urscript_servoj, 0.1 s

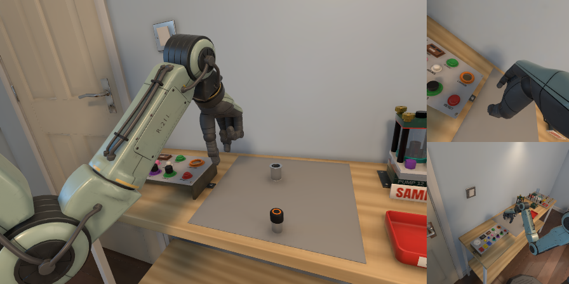R joints 0 12 120 15 -98 -18, 583 67 105, 0 0 -100, 91 42 0, 33, tips 19 20 149, 19 93 150, 8 52 90, -13 48 79. Torso joints 588. Camera 244 -345 333, 57 74 -35, 76 -64 -12
servoj([0.0087, 0.2161, 2.1000, 0.2693, -1.7171, -0.3212])
rq_move(181)
set_thumb([0.019, 0.020, 0.149])
set_index([0.019, 0.093, 0.150])
set_middle([0.008, 0.052, 0.090])
set_ring([-0.013, 0.048, 0.079])
set_torso([0.588])

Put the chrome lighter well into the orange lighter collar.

servoj([0.0736, 0.3024, 1.9676, 0.2992, -1.6793, -0.3842])
set_index([0.020, 0.093, 0.150])
